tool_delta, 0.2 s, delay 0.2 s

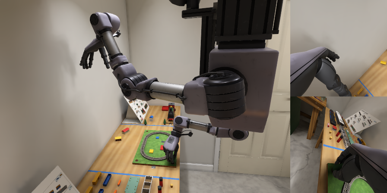R 132 704 936, 0 100 -1, -65 -1 -76, 16, tips 15 31 124, 22 61 125, 5 62 126, -12 42 59, -28 39 53. L -243 121 917, 0 100 0, 92 0 -39, 96, tips 15 12 123, 26 -105 124, 5 -106 125, -16 -106 122, -40 -102 103. Base. Camera 1606, -2 30 95, 100 5 0

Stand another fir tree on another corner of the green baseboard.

R500500504500500500485t501506499i500496499m500497499r500500500l500500500 B500500500
